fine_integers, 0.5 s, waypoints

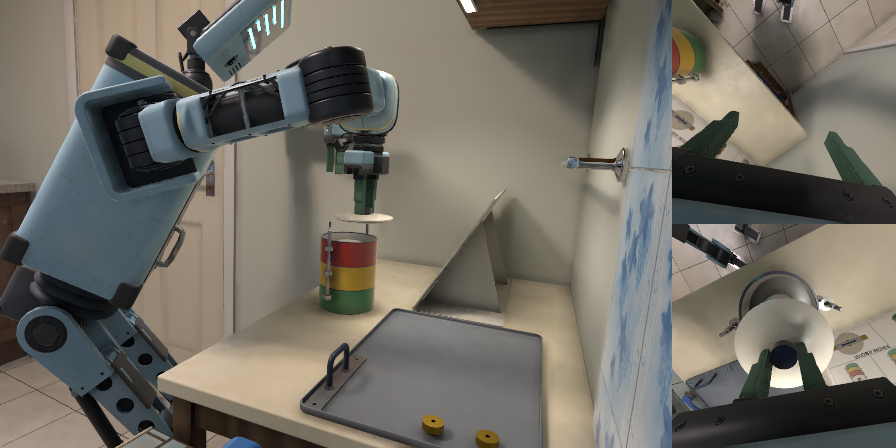R 471 -152 227, -1 0 -100, 73 68 -1, 31. L 478 191 295, 0 0 -100, 0 100 0, 110. Base. Camera 192 -1082 346, 23 96 -16, 97 -22 4
47099,-15245,22704,-12513,-28762,105,3104,47813,19107,29497,-5,31413,0,11000,0,0,0

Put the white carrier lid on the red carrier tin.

45212,-13138,20701,-12503,-28704,133,2635,47821,19100,29525,-7,31410,-2,11000,1,10,-1
